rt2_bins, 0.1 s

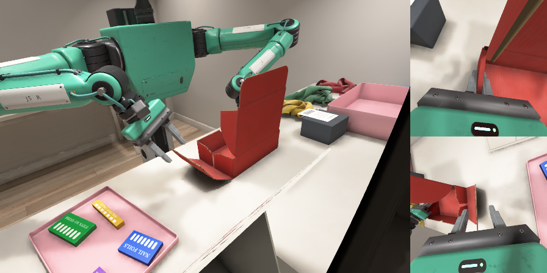R 527 -240 916, 28 44 -85, 13 -90 -42, 50. L 557 122 814, 63 1 -77, 0 -100 -1, 9. Base. Camera 940 -463 1184, -69 55 -46, 66 75 -9

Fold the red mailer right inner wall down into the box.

0 134 131 114 133 121 131 140 128 128 128 128 128 128 254 128 128 128
